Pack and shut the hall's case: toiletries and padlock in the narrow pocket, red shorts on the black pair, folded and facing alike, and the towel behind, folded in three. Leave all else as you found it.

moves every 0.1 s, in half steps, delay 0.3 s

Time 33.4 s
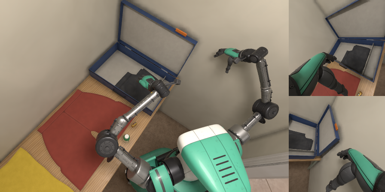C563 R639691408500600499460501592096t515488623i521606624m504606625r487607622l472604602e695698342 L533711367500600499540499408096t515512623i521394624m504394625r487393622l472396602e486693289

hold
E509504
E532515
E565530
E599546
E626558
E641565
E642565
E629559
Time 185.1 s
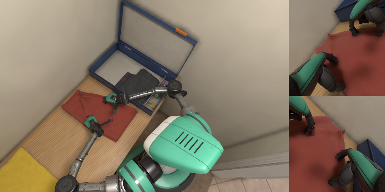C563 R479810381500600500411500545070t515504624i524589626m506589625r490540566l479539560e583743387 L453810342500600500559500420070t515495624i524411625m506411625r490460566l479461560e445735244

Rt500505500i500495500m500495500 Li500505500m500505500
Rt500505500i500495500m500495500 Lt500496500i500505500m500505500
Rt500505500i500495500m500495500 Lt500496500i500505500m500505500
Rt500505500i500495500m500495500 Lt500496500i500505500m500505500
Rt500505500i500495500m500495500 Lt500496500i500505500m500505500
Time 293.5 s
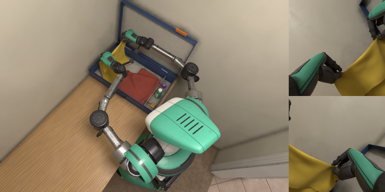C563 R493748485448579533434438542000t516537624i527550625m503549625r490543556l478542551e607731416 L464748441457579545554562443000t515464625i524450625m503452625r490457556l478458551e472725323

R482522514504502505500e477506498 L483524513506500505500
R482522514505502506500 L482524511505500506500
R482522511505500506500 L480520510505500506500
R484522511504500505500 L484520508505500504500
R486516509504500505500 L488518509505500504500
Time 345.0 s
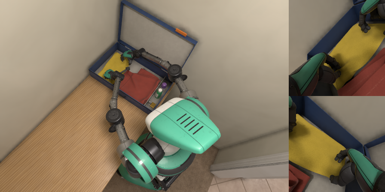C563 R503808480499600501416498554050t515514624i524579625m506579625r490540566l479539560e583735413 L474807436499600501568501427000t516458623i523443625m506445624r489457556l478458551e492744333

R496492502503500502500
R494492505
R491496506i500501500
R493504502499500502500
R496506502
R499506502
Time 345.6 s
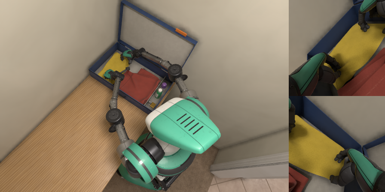C563 R502806481497600502416497554050t515514624i524579626m506579626r490540566l479539560e584734413 L474807436499600501568501427000t517458623i523443625m506445624r489457556l478458551e492744333

R497506500m500501499
Ri500500499
Ri500501499
hold
hold
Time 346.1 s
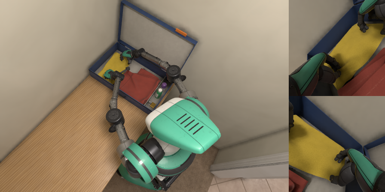C563 R501808481497600502416496554049t515514624i524579626m506579625r490540566l479539560e581736412 L474807436499600501568501427000t517458623i523443625m506445624r489457556l478458551e492744333

Rt500504500i500496500m500497501
Rt500505500m500496501
hold
Rt500504500i500496500m500495500
Rt500504500i500496501m500495500
Rm500495500
Rt500504500i500496500m500495500
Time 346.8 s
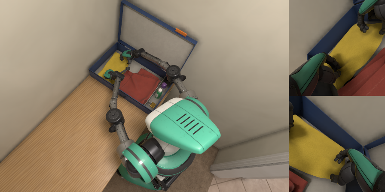C563 R501808481496600502416496554043t515518624i524576625m506576625r490540566l479539560e581736412 L474807436499600501568501427000t517458623i523443625m506445624r489457556l478458551e492744333

Rt500504500i500494500m500495500
Rt500504500i500494500m500495500
Rt500505500i500494500m500495500
Rt500505500i500493500m500494500
Rt500506500i500492500m500494500
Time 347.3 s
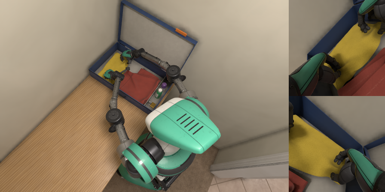C563 R501808481496600502416496554034t515522624i524571626m506570626r490540566l479539560e581736412 L474807436499600501568501427000t517458623i523443625m506445624r489457556l478458551e492744333

Rt500507499i500492499m500493499
Rt500507499i500491499m500493499
Rt500508499i499491499m500493499
Rt500502499m500494499
Ri499492499m500493499
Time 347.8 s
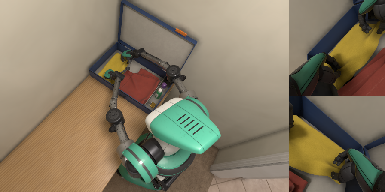C563 R501808481496600502416496554024t515525625i524563626m506565626r490540566l479539560e581736412 L474807436499600501568501427000t517458623i523443625m506445624r489457556l478458551e492744333

Ri500492499m500493499
Ri500492499m500493499
Rt501503500i499493498m500493499
Rt501507499i499496498m499496498
Rt502518496i497492497m499492496r500501498l500501498
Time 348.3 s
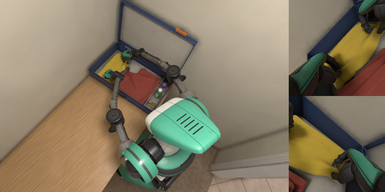C563 R501807481496600502416496554017t514524625i524554626m507559626r490540566l479539560e581736412 L474807436499600501568501427000t517458623i523443625m506445624r489457556l478458551e492744333

Rt503528492i496489496m499488494r500500497l501500497
Rt503530491i496487495m499487494
Rt503526491r500500497l501501497
Rt503526491i497487494m499490495r500500497l501500497
Rt503527490m499489495
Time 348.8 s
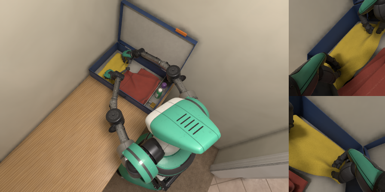C563 R501808481497600502416496554007t515529624i523549625m506552624r490540564l479539558e581736412 L474807436499600501568501427000t517458623i523443625m506445624r489457556l478458551e492744333

Ri496487494r500500497l500500498
Ri499486494l500500498
Rt504528490m497490495r499501497l500500498
Rt503529489i495490495m497489494l500501498
hold
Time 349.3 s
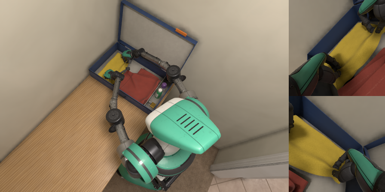C563 R501807481497600502416496554003t514531624i521548625m508549624r491540560l479539554e581736412 L474807436499600501568502427000t517458623i523443625m506445624r489457556l478458551e492744333

R502506501r500501499
Ri500489495m501490495l500501499
Rr500501499
Rr500501499
Rr500502499
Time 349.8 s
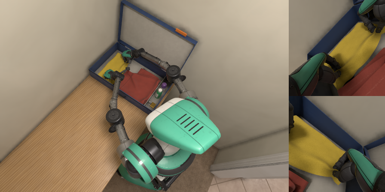C563 R501807481497600502416496554001t511530624i518546624m503548623r490541557l479541552e581736412 L474807436499600501568502427000t517458623i523443625m506445624r489457556l478458551e492744333

Ri496492496
hold
Rt505530489
Ri500490495
hold
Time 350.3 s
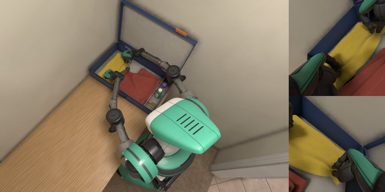C563 R501807481497600502416496554001t513530624i521545623m506548624r490543556l478541551e581736412 L474807436499600501568501427000t517458623i523443625m506445624r489457556l478458551e492744333

hold
hold
Rm499489494
hold
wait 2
R500498500502500501500 L499494502502500501500
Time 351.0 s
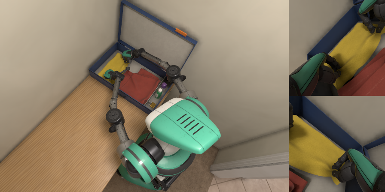C563 R501807481497600502416496554001t513529625i522543623m506548624r490543556l478541551e581736412 L474807436499600501568501427000t517458623i523443625m506445624r489457556l478458551e492744333

R500488500503500502500 L499484502505500504500
R499476502504500505500 L496474502508500506500
R496466502504500508500i497492496 L494470501508500509500
R495464504507500510500 L494468501508500509500
R494468501507500510500 L496472502508500509500i498512495
